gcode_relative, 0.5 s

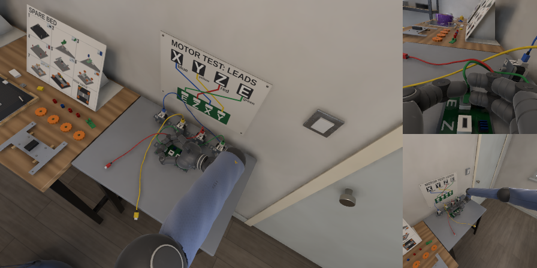R 880 -287 44, 11 95 -31, 99 -9 8, 0, tips 0 -16 158, 15 5 159, -15 9 160. Base. Camera 493 -522 838, 54 12 -83, 43 -89 15

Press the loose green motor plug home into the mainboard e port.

G91 G1 X0.0 Y0.0 Z0.0 A0.0 B0.0 C0.0 S0.0
